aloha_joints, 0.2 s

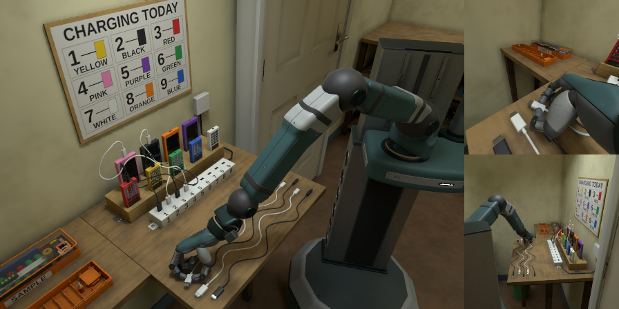R joints 51 57 84 -10 49, 545 -543 -1, 57 2 -82, 3 -100 0, 3, tips 18 31 107, 20 56 109, 7 43 66. Torso joints 594. Base. Camera 1011 -327 749, -79 -18 -59, -22 98 0
[0.891, 0.991, 1.464, -0.167, 0.862, 0.03, 0.018, 0.031, 0.107, 0.020, 0.056, 0.109, 0.007, 0.043, 0.066, 0.594, 0.000, 0.000, 0.000]

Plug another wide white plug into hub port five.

[0.891, 0.955, 1.473, -0.143, 0.862, 0.00, 0.017, 0.031, 0.104, 0.020, 0.049, 0.105, 0.007, 0.043, 0.063, 0.594, 0.000, 0.000, -0.001]
